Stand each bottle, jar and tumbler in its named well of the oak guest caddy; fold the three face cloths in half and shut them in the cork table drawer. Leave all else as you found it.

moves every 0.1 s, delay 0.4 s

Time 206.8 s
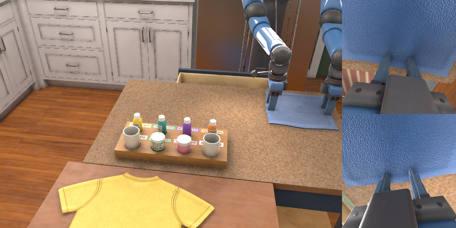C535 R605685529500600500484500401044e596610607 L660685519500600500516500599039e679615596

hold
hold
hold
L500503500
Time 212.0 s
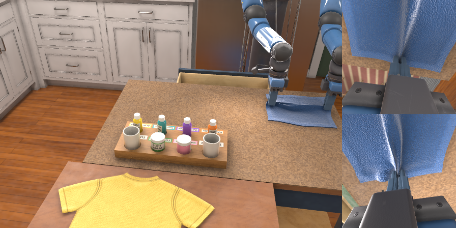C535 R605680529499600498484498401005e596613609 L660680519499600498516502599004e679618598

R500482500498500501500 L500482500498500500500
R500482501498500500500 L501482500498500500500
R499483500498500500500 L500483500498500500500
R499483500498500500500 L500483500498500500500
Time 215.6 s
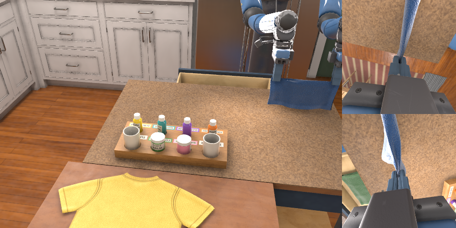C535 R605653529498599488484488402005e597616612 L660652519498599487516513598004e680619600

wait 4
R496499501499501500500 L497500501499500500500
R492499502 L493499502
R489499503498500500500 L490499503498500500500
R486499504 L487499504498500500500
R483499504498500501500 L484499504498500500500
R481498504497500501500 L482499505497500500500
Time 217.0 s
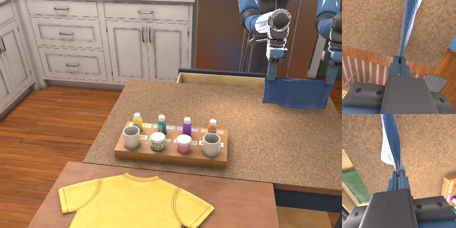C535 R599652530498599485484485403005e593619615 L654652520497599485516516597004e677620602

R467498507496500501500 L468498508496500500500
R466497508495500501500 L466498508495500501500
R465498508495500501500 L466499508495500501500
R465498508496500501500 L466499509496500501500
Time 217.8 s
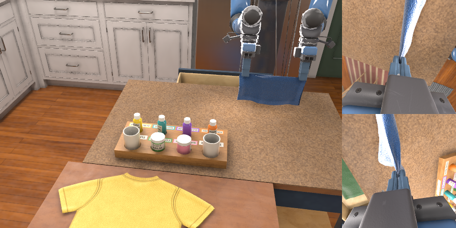C535 R575651535496596474484473405005e583627625 L630651526496596473516527595004e666622608

R465500508498500500500 L466500508497500501500
R465500508498501501500 L467500508
R467499507498501501500 L468500507498500501500
R471500507498500501500 L471500507498500500500
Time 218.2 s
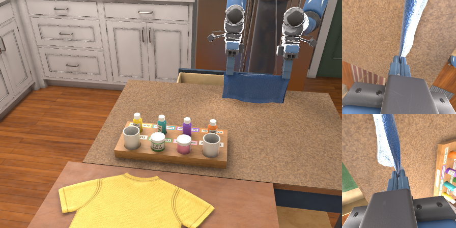C535 R558651539495595469485469406005e577628628 L613651530496595469515531594004e659620610

R474502507498500501500 L474501507498500500500
R477504508498500500500 L478503507
R482506508 L483506508
R487508509 L488509509499501500500
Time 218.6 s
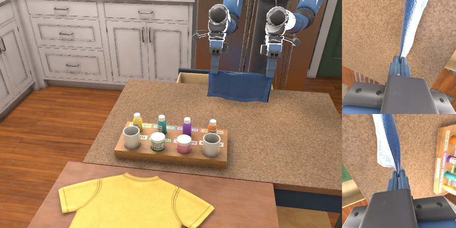C535 R543651542495594467484466407005e571629630 L598651533495594466515534593004e652617611

R492509509 L493510509
R497509508 L497510508
R500508508 L500509508
R501508509 L502508509
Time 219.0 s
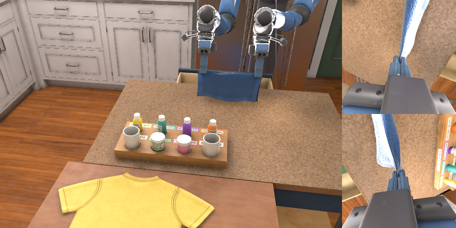C535 R533653546495593465485464408005e567629633 L588653536495593465515536592004e647614612

R501509511 L502508511
R502510513 L503510513
R503510514 L503510513
R503509514 L503510514
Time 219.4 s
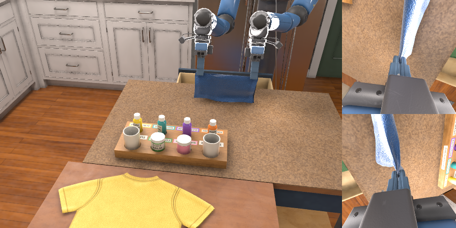C535 R531657549495593465485464408005e567631636 L586657540494593464516536592004e647616615

R502509515 L503509515
R502509516501500500500 L503510516501500500500
R502509516 L503509516
R502509516501500500500 L503508516501499500500
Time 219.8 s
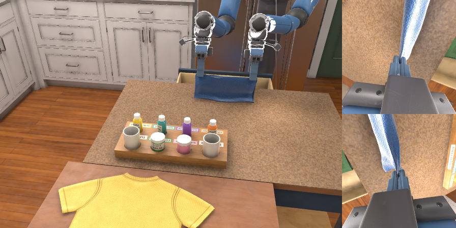C535 R531661554495593465484464408005e569635642 L587661545494593464516536592004e649620619

R503508516 L503508516
R503507516501500500500 L503508516501500499500
R503508517 L504508517
R503507517501500500500 L503506517501500500500
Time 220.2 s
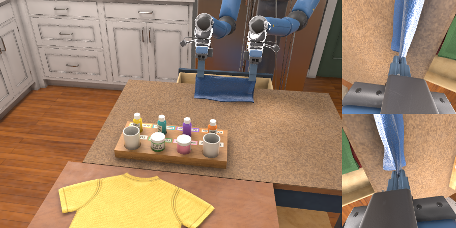C535 R533666561495594465485465408005e572637648 L588666552494594465516535592004e651624624

R503506517 L503506517502500500500
R502505518502500500500 L503505517
R502504518 L504505518501500499500
R503504518501500500500 L504505518501500499500
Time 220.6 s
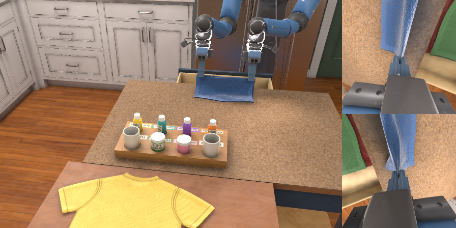C535 R534669569495594467485467407005e574640654 L589669559495594467515534593004e654628628

R503504518501500500500 L503505518502500500500
R503504518502500500500 L503504517
R503504517 L503504517501500499500
R502504516501500500500 L503504517501500499500
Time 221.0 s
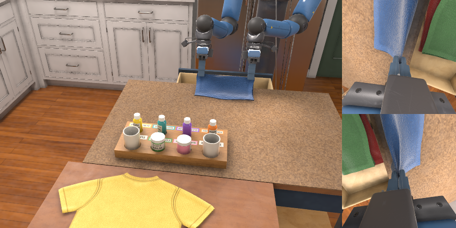C535 R535672576495595469485469406005e577641659 L590672567495595469515532594004e657631632

R502504514501500500500 L503503514501500500500
R502503512 L503503512501500500500
R502502510501500500500 L502502510
R501501507 L501502507501500499500
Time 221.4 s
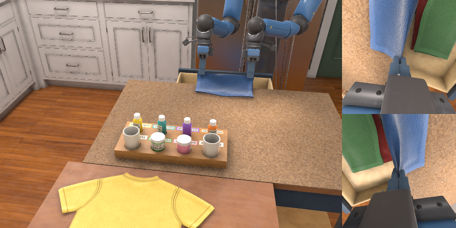C535 R537674584496596471484470406005e580643665 L592674575495595470516530594004e659633636

L501501504
hold
R500500500 L500500500
hold
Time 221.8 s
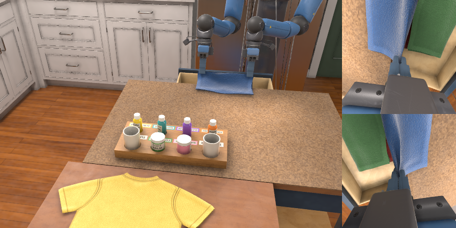C535 R537675589496596472484472405005e583643669 L593675580495596471516529594004e661635639

hold
hold
R500502503 L501502502
R500504505501500500500 L501504504501500500500
R501505506 L501505506
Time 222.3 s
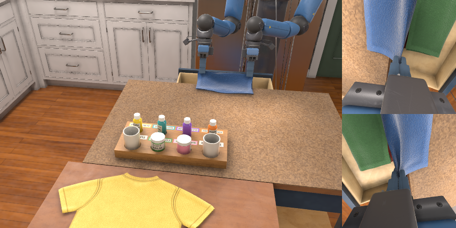C535 R538675590496596472484472405005e583643670 L593676581496596472516528595004e661635639

R501507507501500500500 L501507507501500500500
R501508509502501500500 L502508509501500500500
R501509510 L502509510502500500500
R502510510502500500500 L502510510502500500500
R502510510 L502510510502500500500
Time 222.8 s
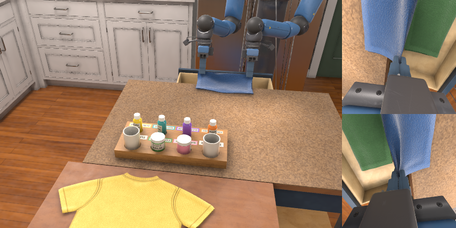C535 R538677592496596473484473405005e584643671 L593677583496596473516527595004e662635640

R501510509502500500500 L501510510502500500500
R501511509502500500500 L501511509502500499500
R501511509502500500500 L502512509502500499500
R501512509502500500500 L502512509502500500500
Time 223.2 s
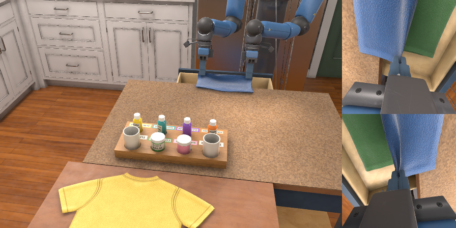C535 R539681596496597475484475405005e586644674 L593681587496597475516525595004e664637642

R501512508502500500500 L502511508502500500500
R502511508502500500500 L502511507502500499500
R502511508503500499500 L502511508503500499500
R501511509503500499500 L501511509503500500500
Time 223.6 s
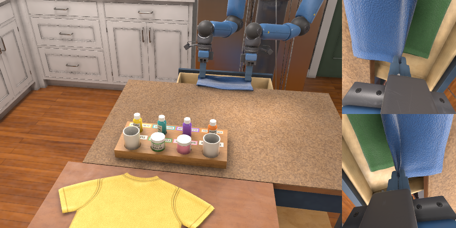C535 R539686600496597478484477404005e587644677 L594686591496597478516523596004e665637643

R501511509503500500500 L501511510502500500500
R501510510502500500500 L502511510502500499500
R502510511503500500500 L502510510503500499500
R502510511503500500500 L502509510503500500500
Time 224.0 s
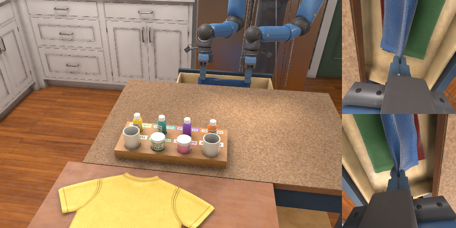C535 R540691603497598481484480403005e589644678 L595691594497598481516520597004e666638644

R502510510503500500500 L502510510503500500500
R502510510502500499500 L502510510
R501509510502500499500 L502509510502500499500
R501509510502500500500 L502509509502500500500
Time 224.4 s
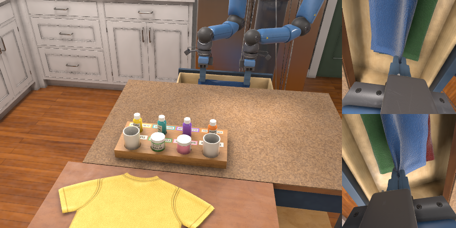C535 R540696608497599484484484403005e590644680 L595696599498599484516516597004e667638646

R501508508502500500500 L502508508502500500500
R501507507 L502507507
R501505506501500500500 L501505506
R501503504 L501504504501500500500
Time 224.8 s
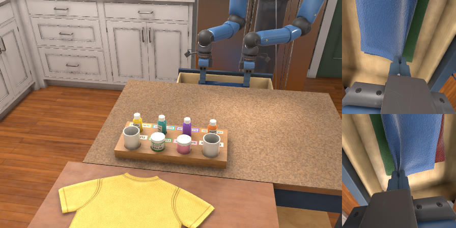C535 R541700612498599488484487402005e592644682 L596701603498599487516513598004e668639647

R500502502501500500500 L500502502
hold
hold
hold
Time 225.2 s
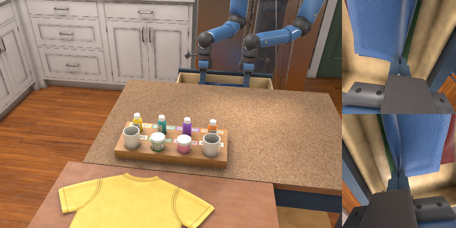C535 R542704615498599489484489402005e593643684 L597703606498599489516511598004e669639648

R500499501500500500519 L501500500501500499520
hold
L500499500500500500500
hold
hold
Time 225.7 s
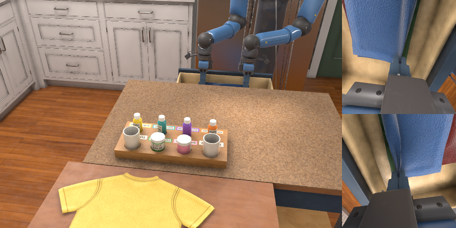C535 R542704616498599490484490402005e593643684 L597704606498599489516511598004e669639648

hold
hold
hold
hold
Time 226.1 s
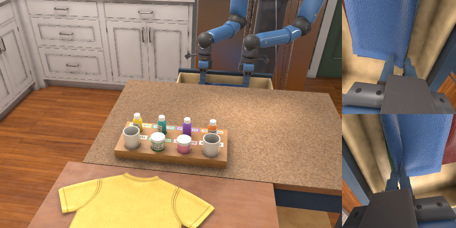C535 R542704616498599490484489402018e593643684 L597704606498599490516510598024e669639648

hold
R500497500 L500497500
R500493500 L500494501
R500490500501500500500 L501490501
R501487500 L501487501
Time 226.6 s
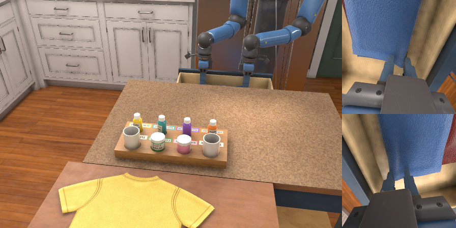C535 R542704616498599490484490402024e593643684 L597704606498599490516510598024e669639648

R501484500 L500484500501500500500
R500481500 L500481501
R500478500501500500500 L500477501
R500476500 L500475501501500499500
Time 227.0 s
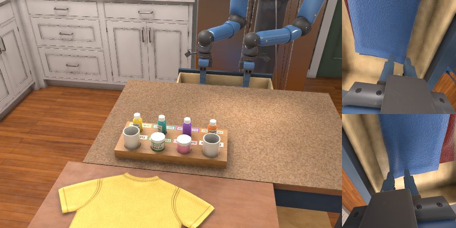C535 R542701616498600491484491402024e593643684 L597701607498599490516510598024e670639648

R500474500 L500475500
R500474499 L500475499
R500477499 L500477499
R500479499 L500479499
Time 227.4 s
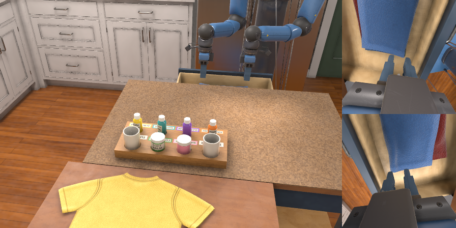C535 R542692616498600491484491402024e593643683 L597692607498600491516509598024e670639648

R500482500 L500482500
R500485500 L500484500
R500488499 L500488500
R500491499 L500492499
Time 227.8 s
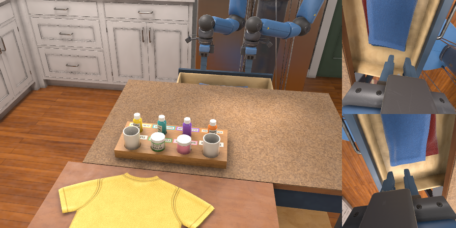C535 R542681616498600491484491402024e591644681 L597681607499600492516508598024e668639647

R500496500 L500495499
L500498500
hold
hold
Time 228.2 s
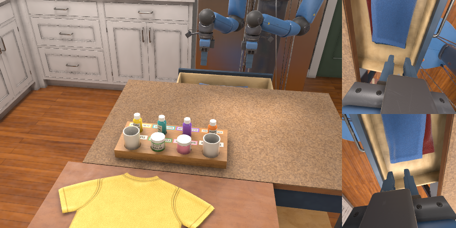C535 R542675615498600491484491402024e590644679 L597675607499600492516508598024e666638646

hold
R504500503 L506500498500500500503
R508502505501500500497 L513499496499500500510
R512503508 L520498495
R515503510 L526498494499500500520
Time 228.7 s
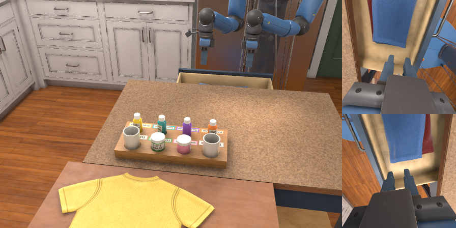C535 R542675615498600492484491402024e589644679 L597674607499600492516508598024e666638646

R519505513501500499500 L532498492
R522506515501500499494 L536498491499500500520
R525507517501500500500 L539498490
R527508519502500500495 L542497489499500500510
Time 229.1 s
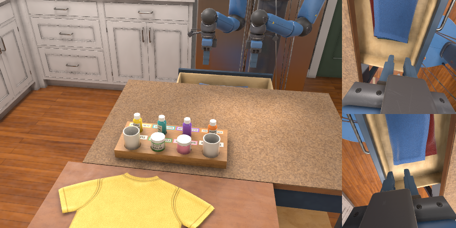C535 R546676618498600493484492402022e591644682 L603674605499600491516509598028e670639647

R528508520502500499500 L542497489
R529508520502500499500 L542498489499500500511
R529508519 L542498489498499500500
R528508520502500499497 L541497489498499500509
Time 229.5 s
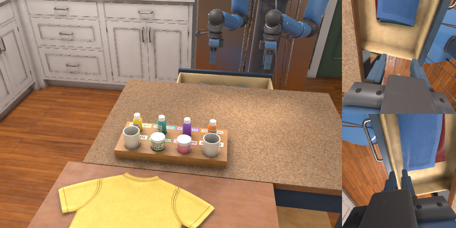C535 R554678624499600494484494402015e597642691 L617673601498599490516510598055e680642650

R528508520 L538497490
R528509519502500500497 L534498491499500500506
R526515518 L529498492
R522521515501500499500 L523498494499500499500
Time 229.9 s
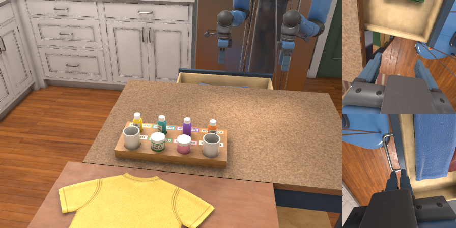C535 R568682634499600497484497401005e602638705 L638672596497599488516513598083e690644656

R514526510 L517499495
R507529504 L511500496
R503529501 L505500498
R501525501
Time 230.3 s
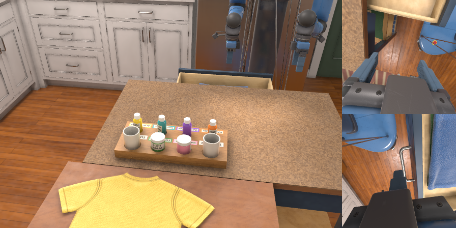C535 R580688642499600500484499401000e598633719 L653671592497599487516514598091e695644661

R500520500
R500516500
R500512500
R500508500
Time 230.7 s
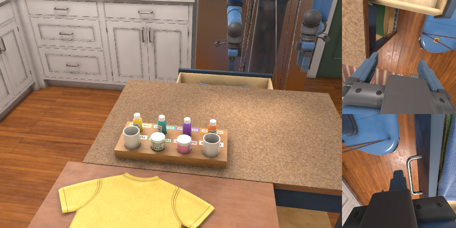C535 R583699644500600500484500401000e595632722 L657671591498599486516514598091e696644662

R500504500
hold
hold
hold
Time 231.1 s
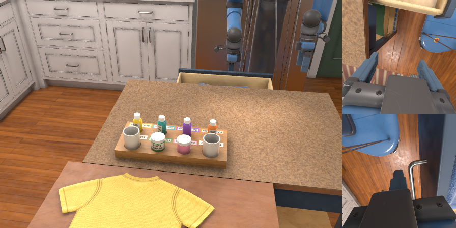C535 R583707644500600500484500401000e595632721 L657671591498599486516514598091e696644662

R499500497
R498501495
R497501492498500501500
R497500490
R498500488497500500500
R497500484496500501500
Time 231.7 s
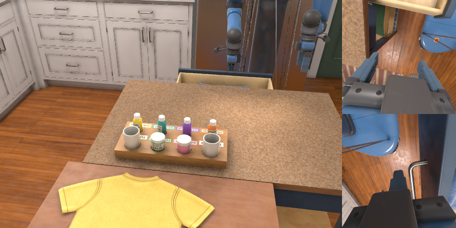C535 R583708643500600500484500401000e595632721 L657671591498599486516514598091e696644662

R495500477495500501500
R494500473494500501500
R494500471493501501500 L500501498
R493501469493501501500
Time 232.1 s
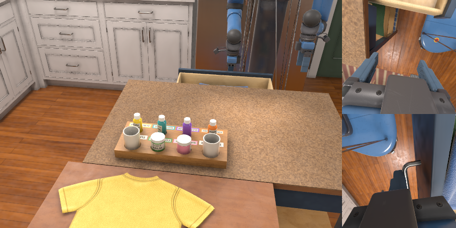C535 R582708641500600498484498401000e595633719 L657671591498599486516514598091e696644662

R492501468493501502500
R492501468493501502500
R491501468492501502500
R491501467492501502500
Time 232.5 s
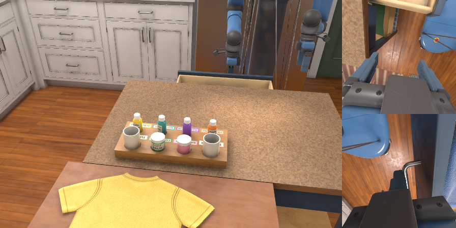C535 R581708633499600491484491402000e594635715 L657671591498599486516514598091e696644662

R491501468493501502500
R490501468492501502500
R490501468492501502500
R490501468493501502500
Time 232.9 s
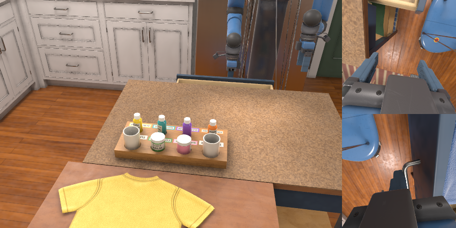C535 R579708621498598483485482403000e594638709 L657671591498599486516514598091e696644662

R490501468494501502500
R490501468493501502500
R490500468493501502500
R490500469493502502500
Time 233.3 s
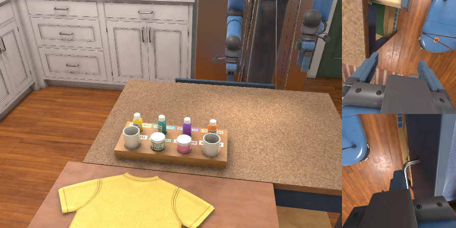C535 R577709610496596473485473405000e593640703 L657671591498599486516514598091e696644662

R490500470493502502500
R491499473494501501500
R491499475495501501500
R492499477495501502500
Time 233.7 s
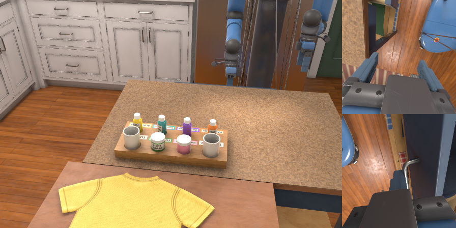C535 R574709599495594466486466407000e592642696 L657671591498599486516514598091e696644662

R492499479495501502500 L499500499
R493499482496502501500
R493499484496502501500
R494498486
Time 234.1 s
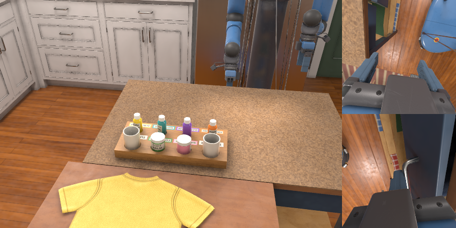C535 R573710590495591460486459410000e591643690 L657671591498599486516514598091e696644662

R495498490498501501500
hold
hold
hold
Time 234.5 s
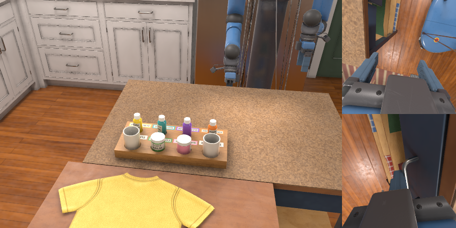C535 R571710585494590456486456411000e590643687 L657671591498599486516514598091e696644662

R495498492
R496498491
R496498490
R496498490
R496498489
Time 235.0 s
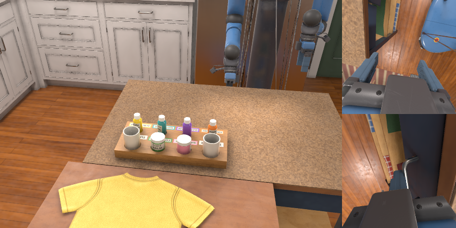C535 R571710583493589455486455412000e590643687 L657671591498599486516514598091e696644662

R496498490
R496498490
R497498490
R496498490
